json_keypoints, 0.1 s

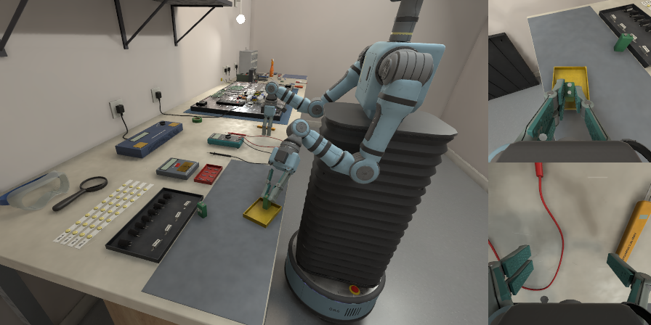R 455 -212 27, 0 0 -100, 0 -100 0, 120. L 350 385 53, 23 67 -71, 94 -33 0, 16. Camera 290 955 479, 21 -85 -49, -96 -26 3
{"right": {"points": [455.1, -211.9, 147.5, 455.2, -141.9, 27.5, 455.2, -281.9, 27.5]}, "left": {"points": [322.8, 304.8, 137.5, 367.4, 379.1, 52.6, 333.4, 391.0, 52.8]}}

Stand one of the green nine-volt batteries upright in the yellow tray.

{"right": {"points": [455.1, -211.8, 147.5, 455.2, -141.8, 27.5, 455.2, -281.8, 27.5]}, "left": {"points": [322.1, 305.1, 131.4, 360.2, 381.2, 46.2, 341.4, 387.9, 46.1]}}
